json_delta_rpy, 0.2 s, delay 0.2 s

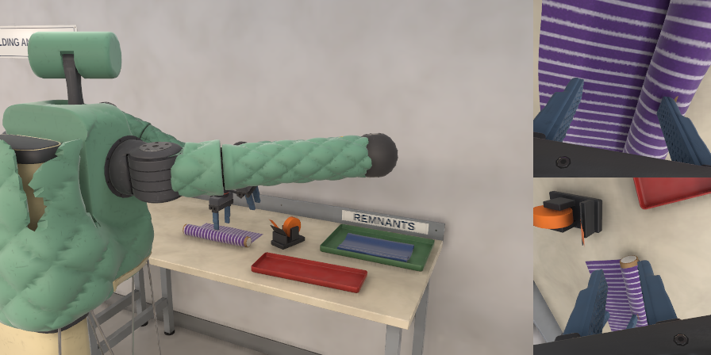R 619 -191 222, 39 1 -92, -92 -2 -39, 30. L 751 44 54, -1 0 -100, -100 -2 1, 70. Base. Camera -793 -1036 799, 84 47 -28, 49 -87 -1

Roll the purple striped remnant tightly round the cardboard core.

{"left": {"position": {"x": -21.4, "y": -1.1, "z": 7.2}}}
